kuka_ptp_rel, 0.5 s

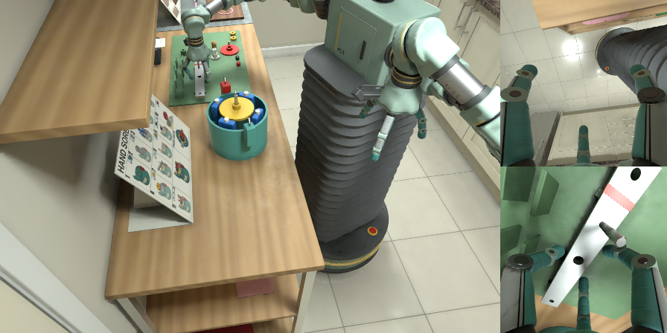R joints 65 74 -76 92 -126 96 10, 435 -503 904, 0 0 -100, -93 36 0, 66, tips 0 -41 146, 35 21 146, -35 20 146. L joints 102 73 -58 133 -127 161 -93, 276 345 1189, 0 0 -100, 1 -100 0, 142, tips 0 82 147, 71 -41 147, -71 -41 147. Torso joints 416. Base. Camera 838 748 1780, -29 -59 -75, -88 47 -3

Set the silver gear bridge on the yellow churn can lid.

R: PTP_REL {A1 -0.37, A2 -0.13, A3 -0.01, A4 -0.26, A5 0.10, A6 -0.50, A7 0.10}
R: GRIP(55.9)
R: SET_thumb({thumb_x 0.0, thumb_y 7.2, thumb_z 0.0})
R: SET_index({index_x -6.8, index_y -4.3, index_z -0.1})
R: SET_middle({middle_x 6.8, middle_y -4.3, middle_z -0.1})
